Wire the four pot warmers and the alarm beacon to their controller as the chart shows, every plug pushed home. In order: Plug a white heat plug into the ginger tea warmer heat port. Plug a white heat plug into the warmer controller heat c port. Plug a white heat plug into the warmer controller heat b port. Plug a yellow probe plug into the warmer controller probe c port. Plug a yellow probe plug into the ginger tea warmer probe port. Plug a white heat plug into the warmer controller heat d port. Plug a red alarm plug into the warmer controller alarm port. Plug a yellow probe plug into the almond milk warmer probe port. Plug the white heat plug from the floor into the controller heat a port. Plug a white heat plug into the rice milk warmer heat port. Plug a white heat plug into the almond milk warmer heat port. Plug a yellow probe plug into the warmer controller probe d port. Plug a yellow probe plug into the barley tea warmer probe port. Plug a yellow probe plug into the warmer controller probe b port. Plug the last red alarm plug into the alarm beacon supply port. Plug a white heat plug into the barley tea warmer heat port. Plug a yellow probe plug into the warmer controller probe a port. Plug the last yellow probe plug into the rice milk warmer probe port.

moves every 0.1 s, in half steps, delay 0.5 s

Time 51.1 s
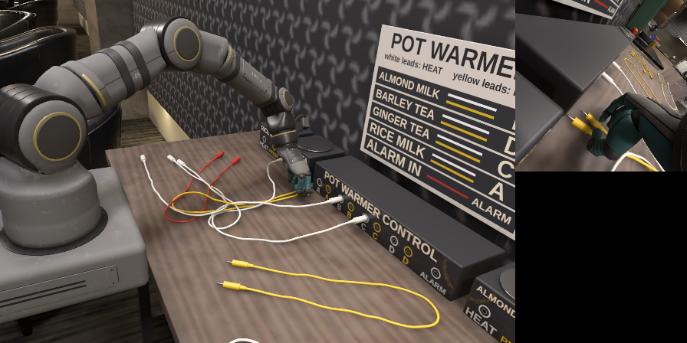C527 R526618464505599514540510409005t515527590i515552592m505536562e461532433

Rt500504500
Rt500504500i500498500
Rt500504500
Rt500504500
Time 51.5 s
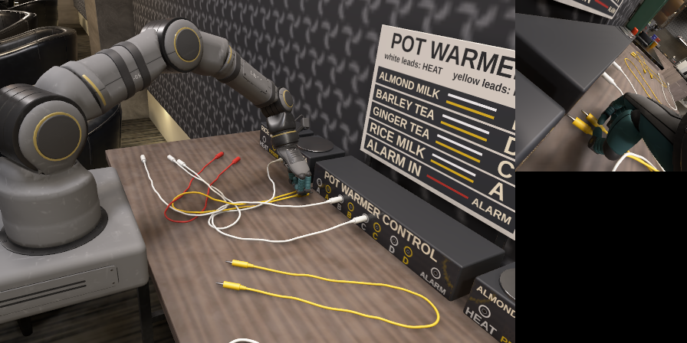C527 R527618464505599514540511409000t515529590i516546592m505536562e461532433

Rt500502500
Rt500502498i500497498m500500499
Ri501497498m500500498
hold
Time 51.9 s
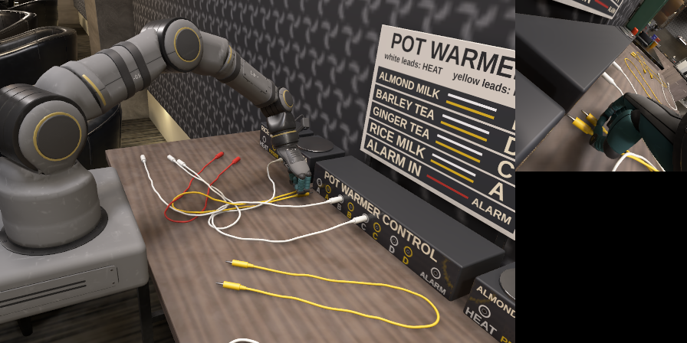C527 R527618464505599514540511409000t515533591i516543592m506536562e461532433

Rt500499500i500501500
Rt500493501i499508501m500500501
Rt500490501i498513501m500500502
Rt500490501i498512500
hold
Rt500498500
hold
